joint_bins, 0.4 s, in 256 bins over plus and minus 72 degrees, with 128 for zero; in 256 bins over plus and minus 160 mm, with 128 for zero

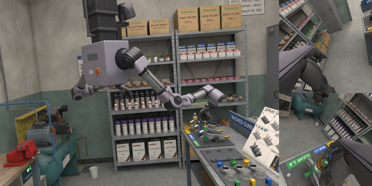R joints 28 21 72 54 -94 -79, 534 -347 141, 1 -3 -100, 24 97 -3, 14, tips 15 26 109, 23 66 110, 5 44 74, -11 40 66, -27 37 59. L joints -15 48 137 28 -76 34, 401 362 283, 0 0 -100, -100 0 0, 96, tips 15 12 123, 26 -105 124, 5 -106 125, -16 -106 122, -40 -102 103. Torso joints 654. Base. Camera -763 -1224 583, 63 76 -13, 76 -65 -8

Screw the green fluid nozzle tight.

148 121 95 113 107 75 36 128 128 128 128 128 128 128 128 128 128 128 128 128 128 128 128 128 128 128 128 128 255 128 128 128 128 128 128 128 128 128 128 128 128 128 128 128 128 128 128 128
